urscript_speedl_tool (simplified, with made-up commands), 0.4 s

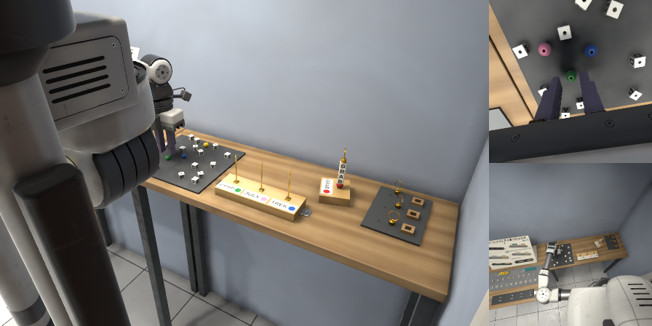R -221 483 871, 1 100 -1, 87 -1 -50, 25. Base. Camera 1323, 0 52 85, 100 1 0

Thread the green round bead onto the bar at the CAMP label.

speedl(in_tool([-0.001, 0.002, 0.013, -0.01, 0.01, 0.02]), a=5)
rq_move(196)
set_base([0.000, 0.000, 0.000])
